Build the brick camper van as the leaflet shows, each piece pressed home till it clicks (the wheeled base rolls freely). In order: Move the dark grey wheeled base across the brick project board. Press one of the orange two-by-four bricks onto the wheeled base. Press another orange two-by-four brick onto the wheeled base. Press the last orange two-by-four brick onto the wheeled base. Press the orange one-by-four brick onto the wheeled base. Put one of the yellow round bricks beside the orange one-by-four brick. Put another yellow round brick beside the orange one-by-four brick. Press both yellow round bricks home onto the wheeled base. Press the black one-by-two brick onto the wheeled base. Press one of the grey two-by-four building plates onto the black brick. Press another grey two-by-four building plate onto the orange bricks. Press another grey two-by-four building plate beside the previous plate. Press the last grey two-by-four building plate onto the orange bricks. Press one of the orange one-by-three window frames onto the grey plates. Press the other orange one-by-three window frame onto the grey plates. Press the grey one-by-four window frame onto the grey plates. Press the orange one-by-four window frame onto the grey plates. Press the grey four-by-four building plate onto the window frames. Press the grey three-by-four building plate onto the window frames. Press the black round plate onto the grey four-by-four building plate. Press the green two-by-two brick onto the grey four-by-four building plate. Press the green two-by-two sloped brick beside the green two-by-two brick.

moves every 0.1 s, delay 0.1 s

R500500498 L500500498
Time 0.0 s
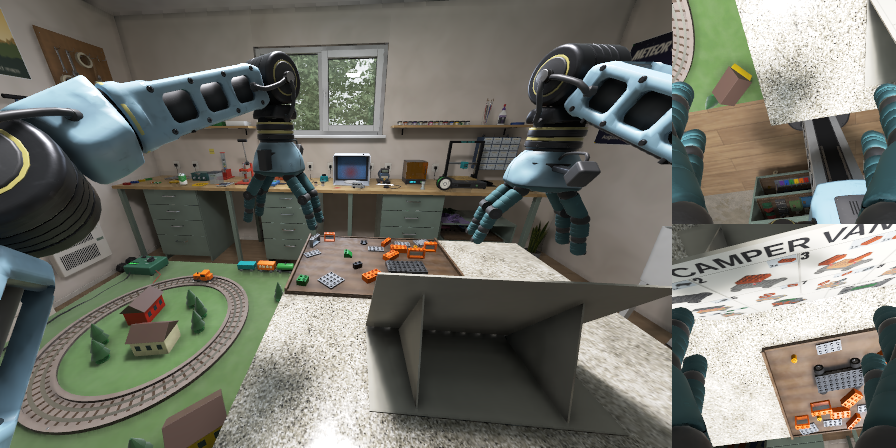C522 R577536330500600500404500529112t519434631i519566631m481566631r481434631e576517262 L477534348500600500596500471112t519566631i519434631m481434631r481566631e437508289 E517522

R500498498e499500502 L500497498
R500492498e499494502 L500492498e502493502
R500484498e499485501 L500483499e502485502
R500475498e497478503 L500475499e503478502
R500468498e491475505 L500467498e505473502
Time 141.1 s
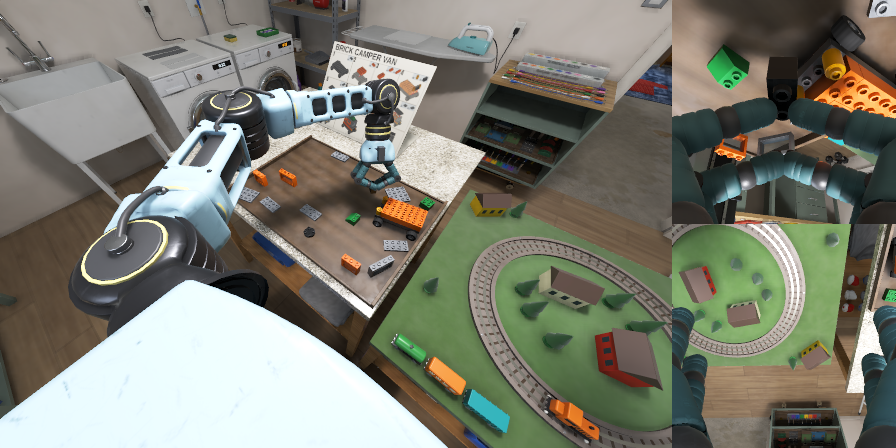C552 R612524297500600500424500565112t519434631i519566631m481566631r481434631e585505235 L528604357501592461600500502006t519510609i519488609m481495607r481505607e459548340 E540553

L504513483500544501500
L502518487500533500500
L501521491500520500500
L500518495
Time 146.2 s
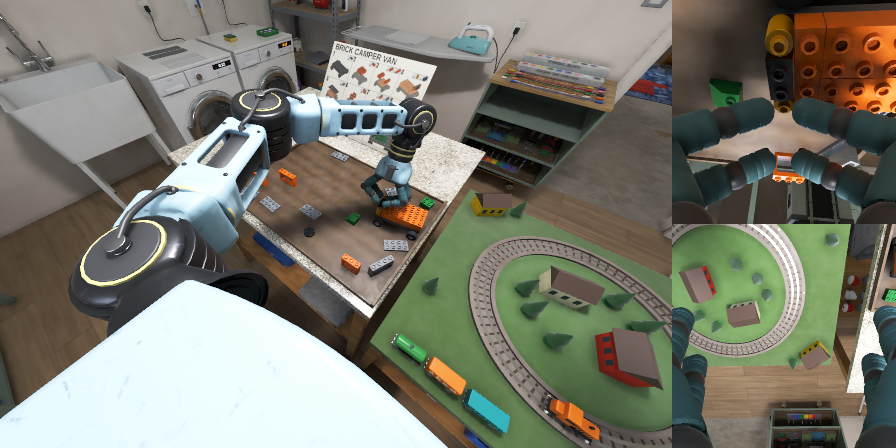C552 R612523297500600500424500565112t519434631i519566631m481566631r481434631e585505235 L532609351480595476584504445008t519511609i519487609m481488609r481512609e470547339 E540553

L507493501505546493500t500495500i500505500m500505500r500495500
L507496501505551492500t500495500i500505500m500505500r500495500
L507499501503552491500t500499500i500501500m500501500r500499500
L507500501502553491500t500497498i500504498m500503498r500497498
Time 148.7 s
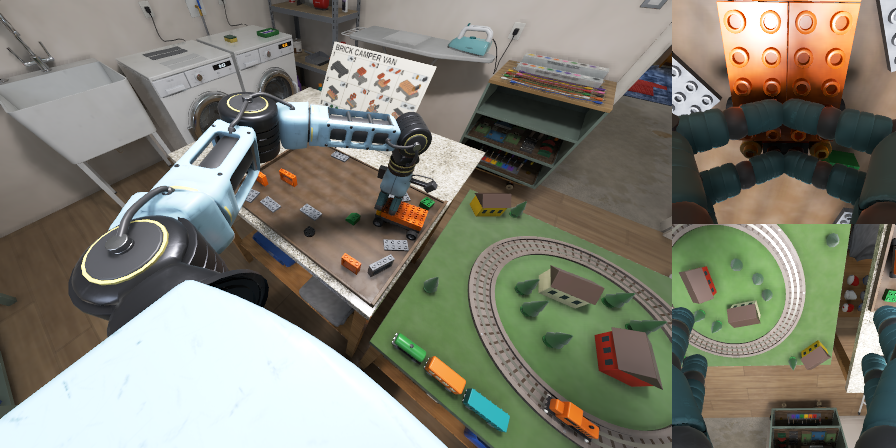C552 R612523297500600500424500565112t519434631i519566631m481566631r481434631e585505236 L539615354500600501453501412000t519505608i519493607m481494607r481506608e465549340 E540553

L499503499499500499500m500500501
L499499499500500501500r500500501
L499496498m500499501
L499494498
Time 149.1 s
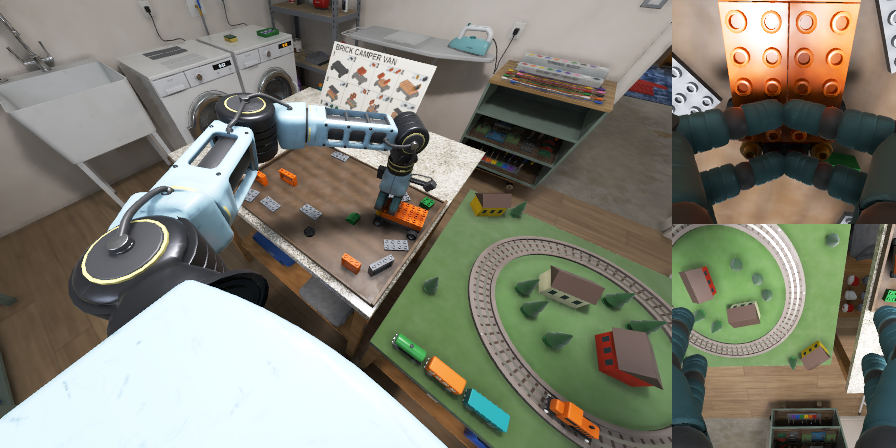C552 R612524297500600500424500565112t519434631i519566631m481566631r481434631e585505236 L539615354501600500453500412000t519506608i519493607m481494607r481507607e464549340 E540553

L499491498
L499491498
Li500501499m500501500
Lt500499500
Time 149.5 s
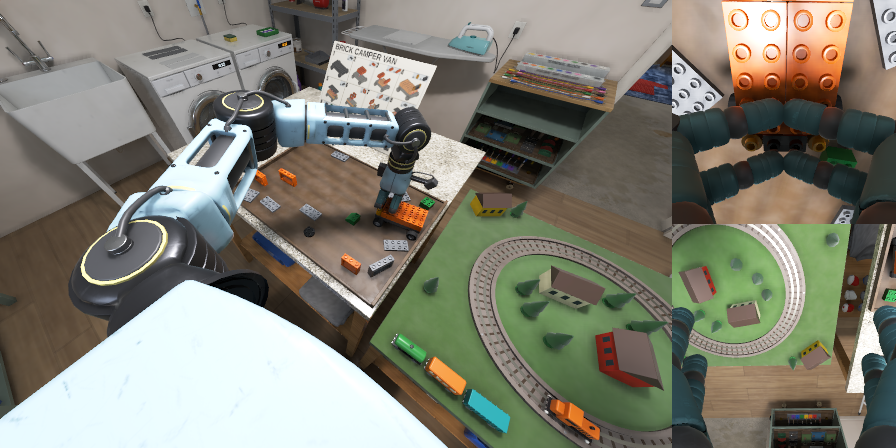C552 R612523297500600500424500565112t519434631i519566631m481566631r481434631e584505235 L538613354501600500453501412000t519506608i519493608m481493608r481507608e463548340 E540553

Lr500499499
hold
Lm500502499r500498499
L499498499m500501500
L498490499500499501500t500506503i500495503m500495503r500505503
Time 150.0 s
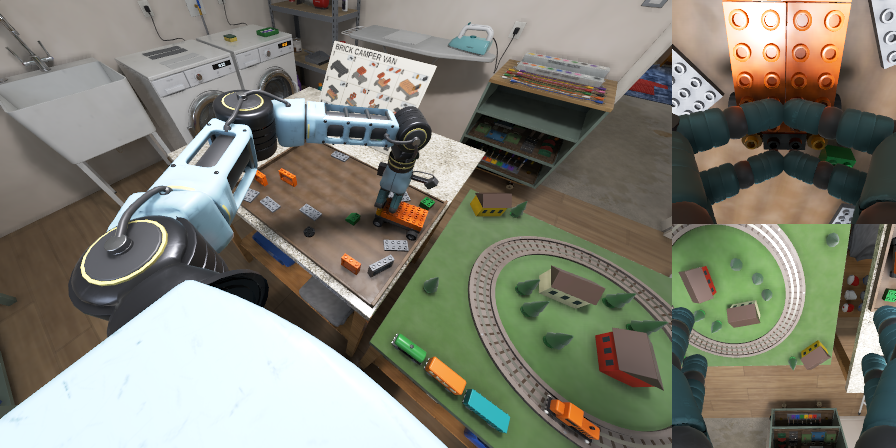C552 R612523297500600500424500565112t519434631i519566631m481566631r481434631e584505235 L538613354500600500453500412000t519506608i519493608m481493608r481507608e463548340 E540553

L493482499500497501500t500519508i500482508m500482508r500518508
L473476501501489502500t500525508i500473509m500473509r500527509
L449475503501479503500t500524506i500476507m500476507r500524507
L430480505501471504500t500514502i500485503
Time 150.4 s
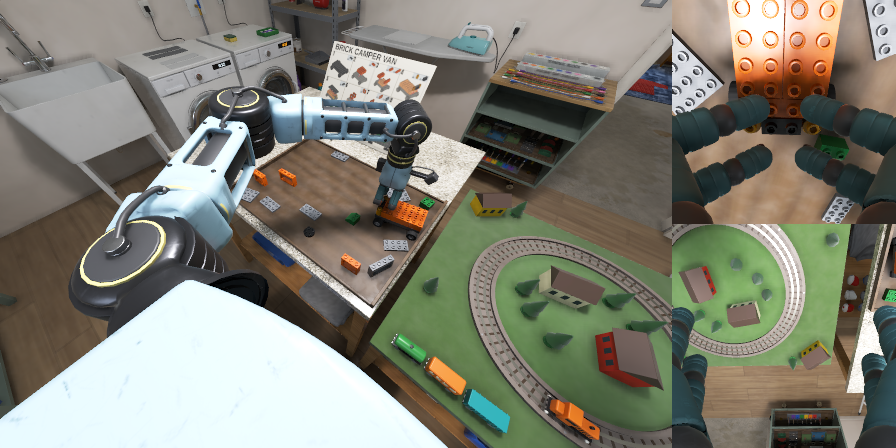C552 R612523297500600500424500565112t519434631i519566631m481566631r481434631e584505235 L536608354499600500456500410026t519521615i519480615m481480615r481520614e461546340 E540553

L420487506501467505500
L416494506501466506500
L416498506500465506500m500499500r500501500
L416501506499465506500
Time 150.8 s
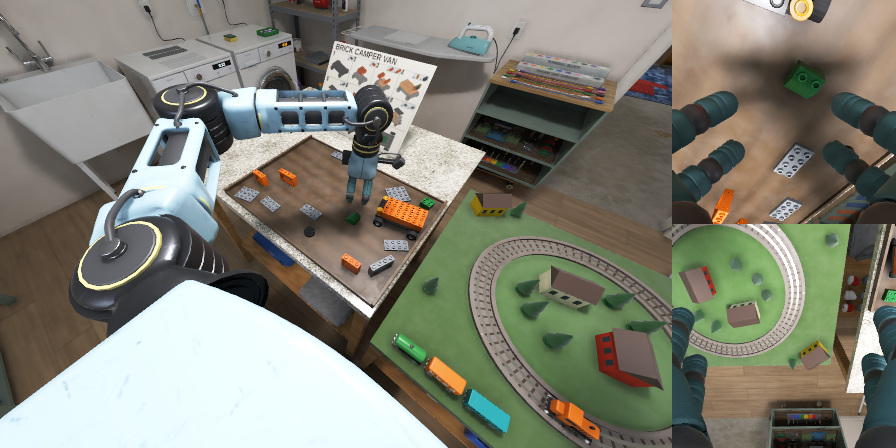C552 R612523297500600500424500565112t519434631i519566631m481566631r481434631e585505235 L513603356495600501488500401053t519535617i519465618m481465618r481535618e441545337 E540553

L416504506499465506500
L416507506498465506500
L415510506498465506500
L416514506498465506500
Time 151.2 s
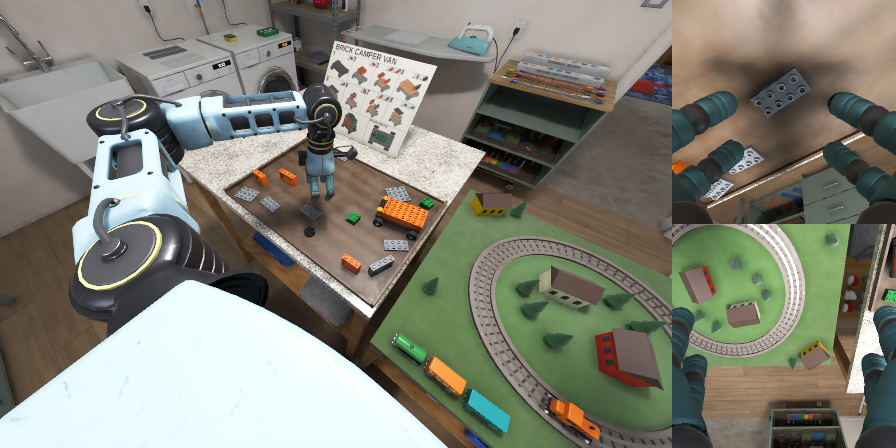C552 R612523297500600500424500565112t519434631i519566631m481566631r481434631e585505235 L486604359490599497526500403054t519535617i519465618m481465618r481535618e421547329 E540553

L418518506497466506500
L424523506497468505500
L434527505497472505500
L452527503499480504500
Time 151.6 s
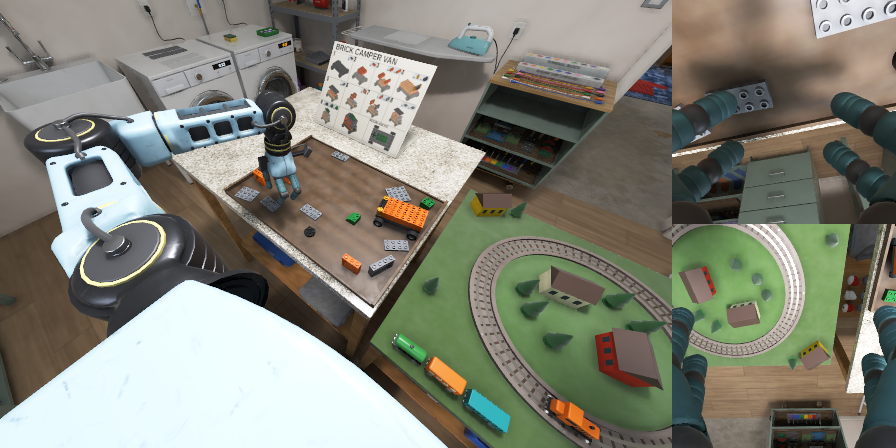C552 R612523297500600500424500565112t519434631i519566631m481566631r481434631e585505236 L460610361487599489560499420054t519535617i519465618m481465618r481535618e408549318 E540553

L470523501499488503500
L486515500
hold
hold
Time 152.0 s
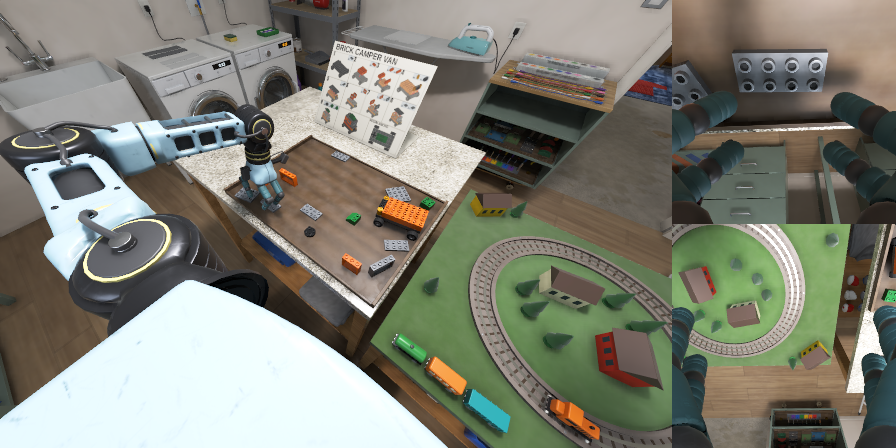C552 R613523297500600500424500565112t519434631i519566631m481566631r481434631e585505236 L448618362486598485573500432054t519535617i519465618m481465618r481535618e405549314 E540553

L499500498
hold
hold
L500505499
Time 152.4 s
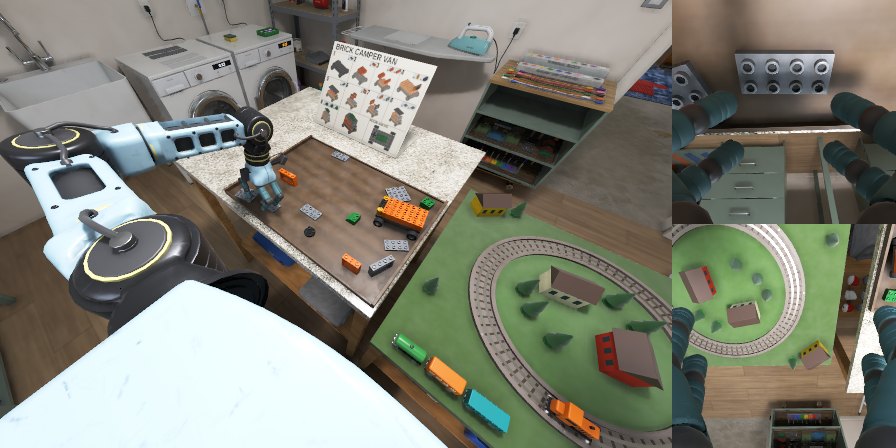C552 R613523297500600500424500565112t519434631i519566631m481566631r481434631e585505235 L447619362486598485573500432054t519535617i519465618m481465618r481535618e405549314 E540553

L500511499
L500516499501499500500
L500517499
L500512499
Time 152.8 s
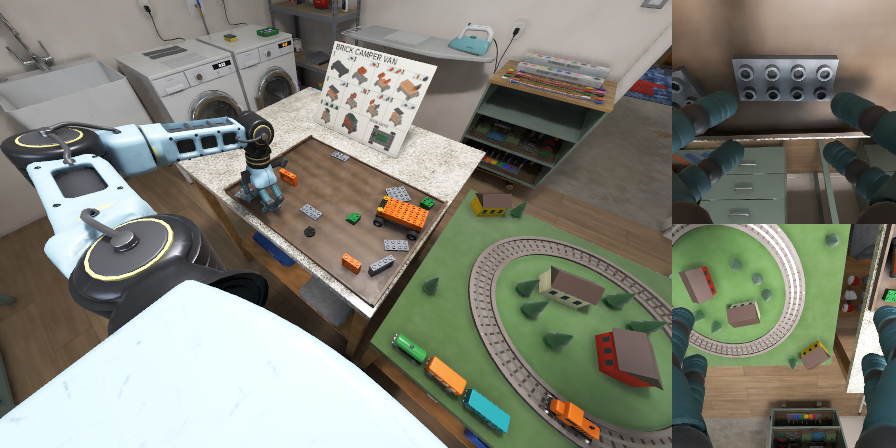C552 R613523297500600500424500565112t519434631i519566631m481566631r481434631e585505236 L447621362486598485574500432054t519535617i519465618m481465618r481535618e405549314 E540553

hold
hold
hold
hold
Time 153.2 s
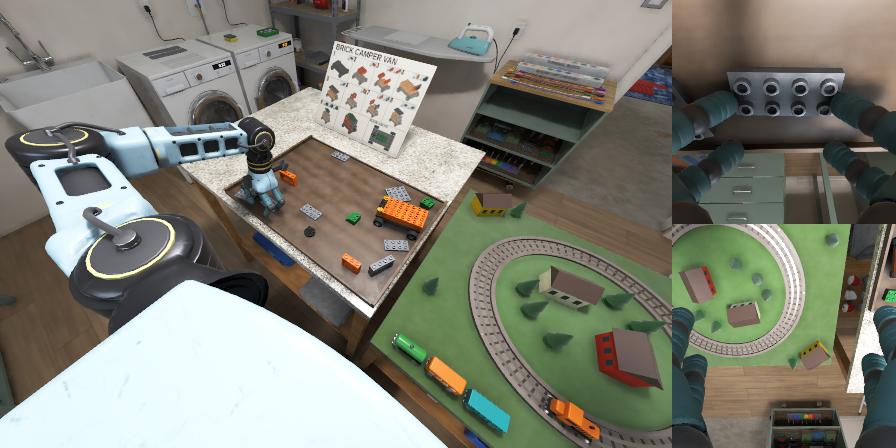C552 R612523297500600500424500565112t519434631i519566631m481566631r481434631e585505236 L447624362487598486574500433054t519535617i519465618m481465618r481535618e406549315 E540553

hold
Lt500493495m500509492r500493495
L500500498500500500500
Lt500494495m500506495r500494495
Lt500501501m500503497r500496496
hold
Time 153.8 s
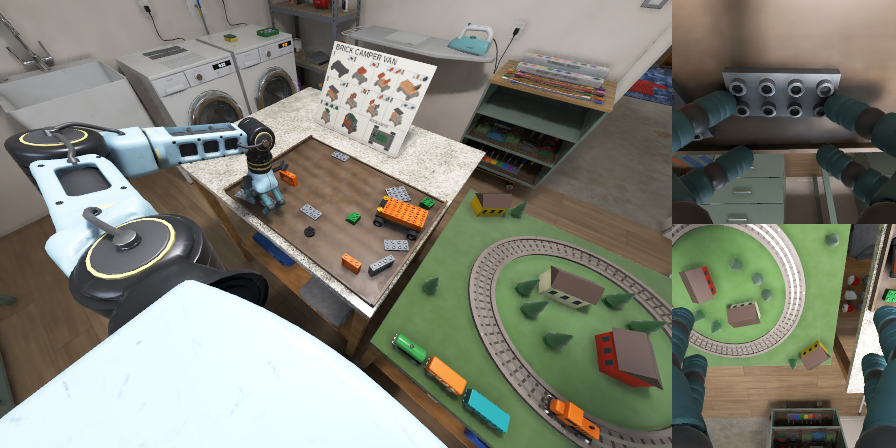C552 R612524297500600500424500565112t519434631i519566631m481566631r481434631e585505236 L447624362487598486574500433050t519530614i519464618m481473611r481529613e406549314 E540553

Lr500498497
L500500499t500497499i500503500m500502500r500498500
Lt500494497i500506499m500505499r500496500
Lm500504499
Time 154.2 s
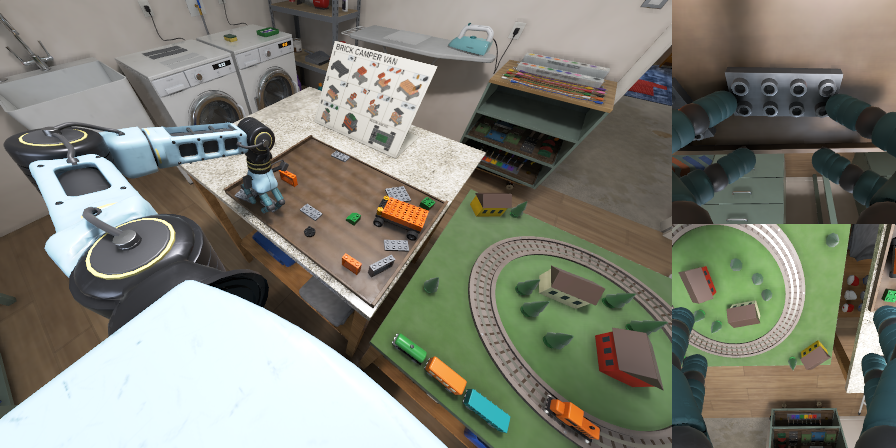C552 R612523297500600500424500565112t519434631i519566631m481566631r481434631e585505236 L447624362487598486574500433051t519531615i519465618m481474610r481526610e406549314 E540553

Lt500494497i500508498m500504498r500497499
Lt500494497i500508498r500497499
Lt500493496i500512495m500504497r500496497
L500496499i500513494r500496497
